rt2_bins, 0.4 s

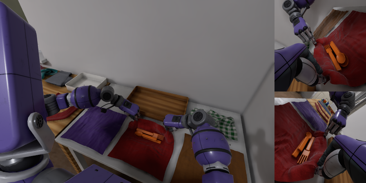R 563 -237 844, 27 17 -95, 0 99 17, 0, tips 15 37 125, 17 51 125, 6 45 63, -10 43 56. L 563 -50 843, 27 -16 -95, 0 99 -16, 0, tips 15 -38 125, 17 -51 126, 6 -45 63, -10 -43 56. Base. Camera 72 -302 1468, 71 34 -61, 41 -91 -3

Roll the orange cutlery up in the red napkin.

0 113 127 128 138 103 122 255 128 128 128 128 128 128 128 128 128 128 128 128 113 129 128 117 103 134 254 128 128 128 128 128 128 128 128 128 128 128 128 128 128 128
